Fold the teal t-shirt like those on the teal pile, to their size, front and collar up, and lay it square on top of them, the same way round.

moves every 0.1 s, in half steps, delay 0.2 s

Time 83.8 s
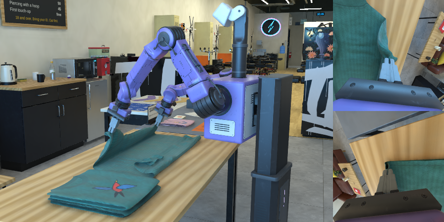C511 R486621784462591516584542465003e587547765 L437601664462591516416459536003e505496614

R469500520 L467500520 B485500500
R467500520 L467500520 B486500500
R471500518 L471500518 B487500500
R475500516 L473498516 B488500500
R477500515 L477500515 B489500499
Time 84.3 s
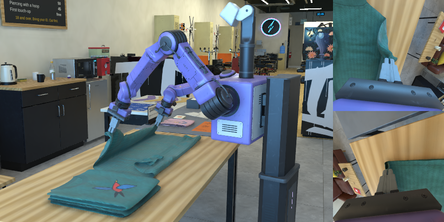C511 R486621784462591516584542465003e587549758 L437601665462591516416459535003e507500611

R479498515 L479500513 B491500500
R481500513 L483500511 B493500500
R483500511 L485500511 B494500500
R487500507 L487500507 B495500500
R492500505 L492500505 B497500500
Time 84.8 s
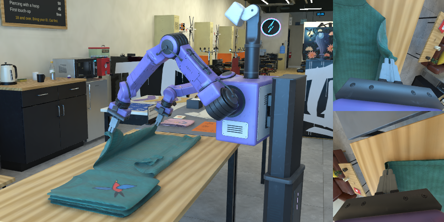C511 R486621785462591516584542465003e586551753 L437601665462591516416459536003e508503609

hold
L498500502
hold
hold
hold
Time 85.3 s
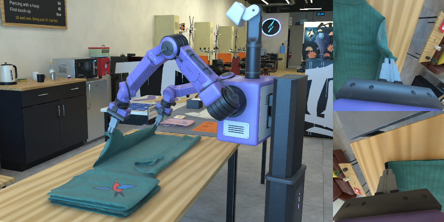C511 R486621785461591516584542465003e585552751 L436601665462591516416459536003e508504609

hold
hold
hold
Le515498519
Le526496536
Le535498548
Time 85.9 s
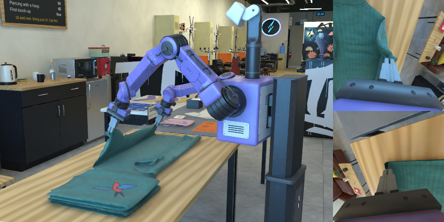C511 R486621785461591516584542465003e585552751 L436601665462591516416459536003e508504609

Le537500551
Le537504551
Le537506549
Le537508549
L502500498e537508547
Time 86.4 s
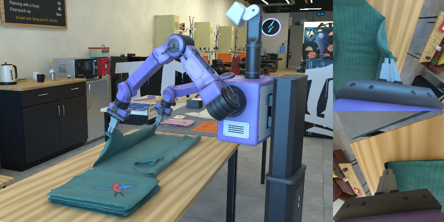C511 R486621785461591516584542465003e585552751 L436601665462591516416459536003e514503617

R502498498502500506500 L513498493504500506500e540498531
R504498494505500510500 L523498485505498512500e541484513
R511498493507500516500 L535500480509498519500
R517498489509500521500 L547502479509498521500
R521500489509498523500 L554506477509500523500
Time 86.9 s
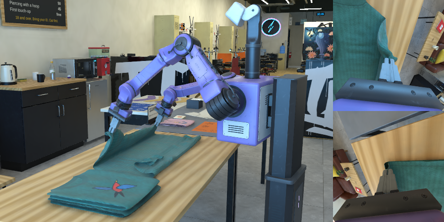C511 R486621785459589518582545465003e587552752 L438601664459589518418455534003e522504625

R521502489508498525500 L556510478509500523500
R523504489510500525500 L556514476508500525500
R523506487510500527500 L556518476510500525500
R523506487510500527500 L554520475511500523500
R523508487508500525500 L554524477511500523500e505492488
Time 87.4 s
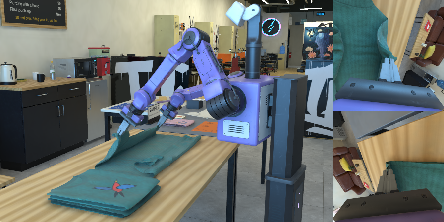C511 R490621783445580523574559469003e598551756 L449603660445580523426440531003e530498622

R523510487509500523500 L550528477509500521500e491498489
R521512489509500523500 L545532479509500521500e478504493
R519512489509498523500 L541534481507500518500e466510494
R519512489509498521500 L537538482507500518500e458518499
R517514491507500518500 L533538484507500516500e452524503
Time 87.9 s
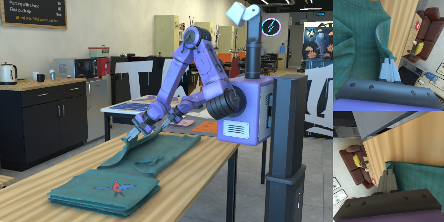C511 R495623780433569528563573473003e608554759 L459608655434569528436428527003e531496620

R515514491507500516500 L529540486507500514500e449530507
R513516493505500514500 L523540489505500512500e455534515
R511514493505500512500 L521542489503500510500e457536515
R510514497505500510500 L517540491503500508500e457538513
R510516495503500508500 L514538493e463536516
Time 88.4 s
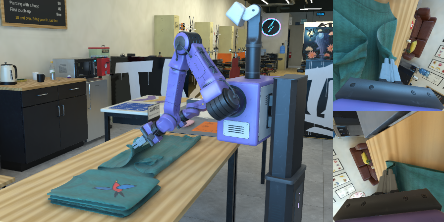C511 R498626779425559531554581477003e616560760 L465616652427561531444421523003e522501621

R508514497503500508500 L510536495502500504500e471534518
R506514496 L506532496e480532523
R504512498502500504500 L504530496
R502512498e508522497 L504524496502500502500
R502508500502500502500e504516498
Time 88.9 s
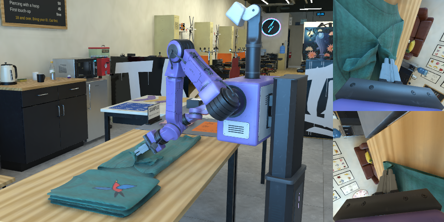C511 R499629778422554532550584479003e619564759 L467624651425558531447418522003e515508625

Re504512498 L502508498
R500500500
hold
hold
hold
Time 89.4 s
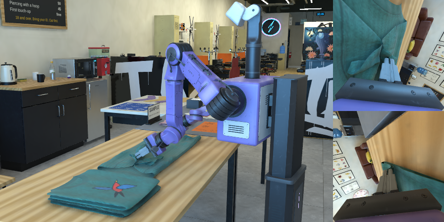C511 R500630778422553533549585480003e619567759 L468626651424557532447418522003e514511627

R504500498 L502500498e496502496
R510500497498500498500 L504502496500500502500e490504493
R514500493 L508502497500500504500e486506493
R519500491498500496500 L512502495502500504500e486508495
R519500491 L512502495502500504500e492510501
R520500493498500496500 L514502495502500504500e497510508
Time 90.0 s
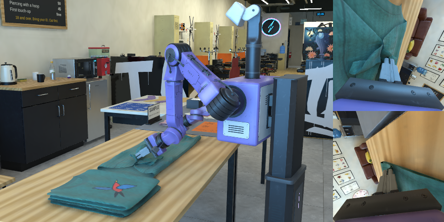C511 R501630777422554533549584479003e620567759 L468626650424556532448417522003e513512626

R519500491 L512502495502500506500
R516500493 L510502497
hold
hold
hold
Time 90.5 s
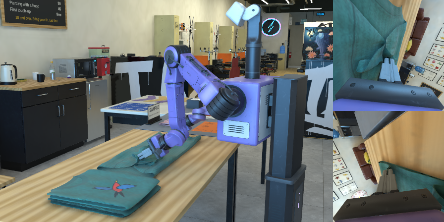C511 R505630776423556532551583478003e623565759 L471627649422553532451415521003e512513628

hold
R500498500500500498516 L500498498500500500518
R500496500 L502496498
L502496498502500500500
hold
R504496498498500498500 L504496498500500498500
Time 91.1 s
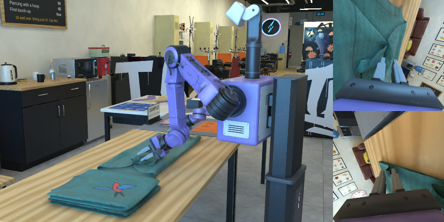C511 R505630775424556532552583478019e624565759 L471627649422553532451415521021e512514628

R510492495498500496500 L510492497498500496500
R516484493496498494500 L514486495497500492500
R521480491497498492500 L516482495495500488500
R525476490495496488500 L516478495493500484500
R525474490493494484500 L518476497491500481500
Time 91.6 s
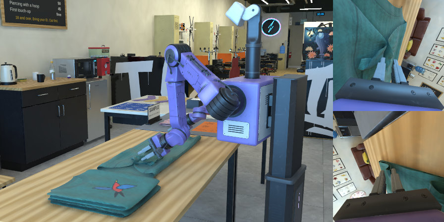C511 R506629775425558531553581478019e625564759 L472626649423555532449416521021e513512627

R527470490491492479500 L516470497491500477500
R527466490492490475500 L516468499490500473500
R527462488490488471500 L514464503488500471500
R525462488490488469500 L512464505486500469500
R525462488490486467500 L508464507486500467500
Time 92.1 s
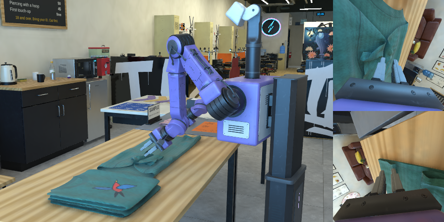C511 R511624773431567526563574476019e628558759 L476621648431566529439425526021e515502616

R523462489490484467500 L505464508488500467500
R519464489490484469500 L505466508488500469500
R517468491492486473500 L503470510490500473500
R510478495495490482500 L503478510495502482500
hold
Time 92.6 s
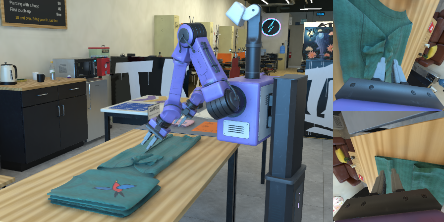C511 R516616771445582515579557479019e628552759 L477614649447582521424443532021e527492609

hold
R498500498500500498500
L498500498
R500500500
R504500500498494498526
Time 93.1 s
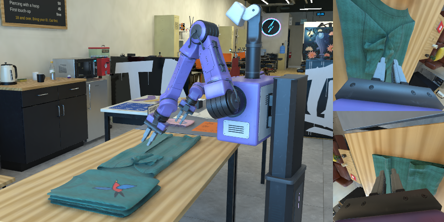C511 R517613770451587511585550481019e626550759 L478611650454586520420450534021e537491614

R510500497499484492500
R516498493499474488500
R521500491499466484500
R523500491499462482500
R523500491499460482500
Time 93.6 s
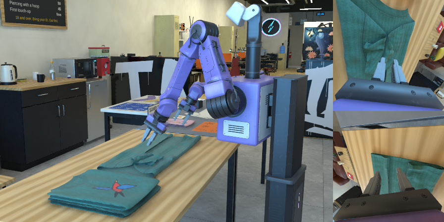C511 R519613770454588507587547486045e626549759 L477611650454586520420450534021e537491614

R523502491499460482500
R523502491501458482500
R525502492503458482500
R525502492503456482500
R527504490505456482500
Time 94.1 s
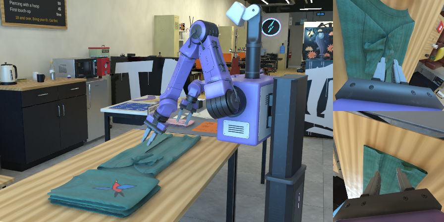C511 R523614768465593496593536511045e625548759 L477611650454586520420450534021e537491614

R525504490505454482500
R525504492507454482500
R525504492507454484500
R525506492509454485500
R527506492509456487500
